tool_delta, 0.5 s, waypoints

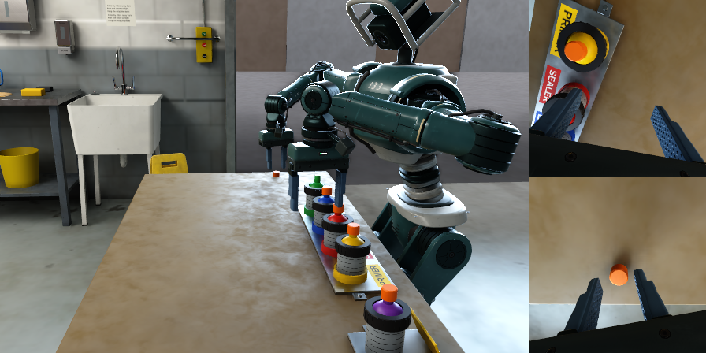R 46 449 1611, 3 100 0, -95 3 -30, 39. L 108 332 917, 1 100 -1, -97 0 -26, 84. Base. Camera 490, 0 29 96, 100 -1 0

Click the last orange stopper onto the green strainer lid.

R500500500 L518508500500500465500 B500500500
